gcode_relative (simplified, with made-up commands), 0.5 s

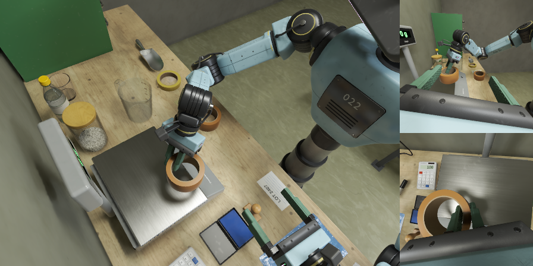R 522 -187 185, 44 16 -89, 35 -94 0, 19. L 430 62 306, -11 -99 -7, -97 12 -21, 110. Camera 677 82 838, -36 -40 -84, -81 59 7

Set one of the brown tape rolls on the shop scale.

T1 G91 G1 X38.3 Y-4.2 Z-18.6 A0.0 B-0.2 C-4.7 S0.5
